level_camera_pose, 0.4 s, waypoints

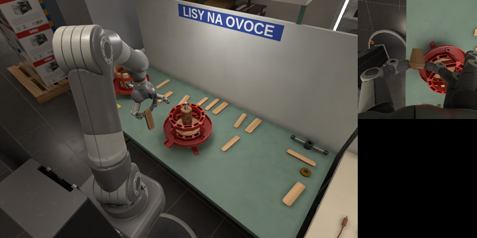R -206 698 763, 0 100 1, 64 -1 77, 32, tips 0 -30 158, 30 117 163, 0 25 160, -30 116 163. Base. Camera 926, -5 70 71, 100 7 0
R448674441500600501564499577032t500500500i500500500m500500500r500500500 B500500500

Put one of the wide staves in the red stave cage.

R461654434500600500559500581017t500503499i500488508m500494498r500487509
